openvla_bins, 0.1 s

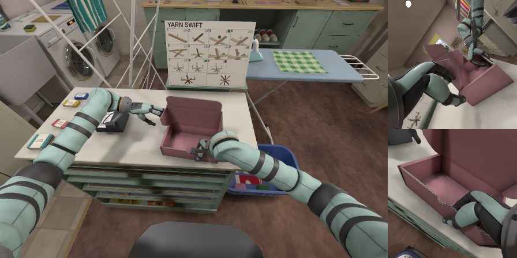R 10 109 605, -39 71 59, 1 -63 77, 0, tips 14 27 104, 16 38 102, 4 37 99. L -137 -30 609, 55 52 66, -84 33 43, 44, tips 13 -10 104, 17 -65 105, 3 -68 105. Base. Camera 552, 0 -62 -78

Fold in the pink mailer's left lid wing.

128 128 128 128 128 128 0 128 128 128 128 128 128 128 128 128 135 129 127 132 123 121 147 128 128 128 128 127 128 128 128 128 128 128 128
